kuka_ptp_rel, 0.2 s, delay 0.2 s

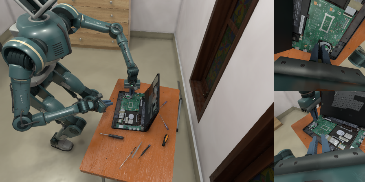R joints -3 33 -33 110 -125 31 -34, 398 -60 132, 51 72 -48, 82 -58 0, 14. L joints 76 17 -119 67 90 -55 157, 505 119 66, 0 0 -100, -97 -24 0, 9. Torso joints 251. Base. Camera 686 -828 1069, -11 70 -71, 98 20 5

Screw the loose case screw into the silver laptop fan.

R: PTP_REL {A1 0.02, A2 -0.03, A3 -0.11, A4 -0.22, A5 0.10, A6 -0.18, A7 -0.20}
L: PTP_REL {A1 0.26, A2 -0.64, A3 -0.98, A4 -0.75, A5 0.83, A6 0.37, A7 -25.68}
L: GRIP(0.4)
SET_torso({t1 1.3})
